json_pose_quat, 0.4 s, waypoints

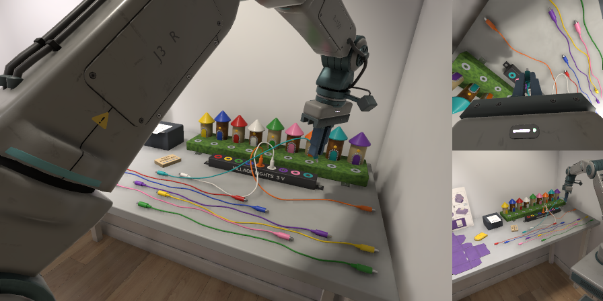R 611 -292 996, 7 7 -100, -70 71 0, 10. Base. Camera -2 -196 1228, 90 19 -38, 22 -98 3
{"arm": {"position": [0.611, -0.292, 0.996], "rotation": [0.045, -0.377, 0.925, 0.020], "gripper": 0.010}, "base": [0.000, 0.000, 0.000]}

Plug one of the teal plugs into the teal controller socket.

{"arm": {"position": [0.669, -0.294, 0.991], "rotation": [0.243, -0.259, 0.932, 0.068], "gripper": 0.000}}
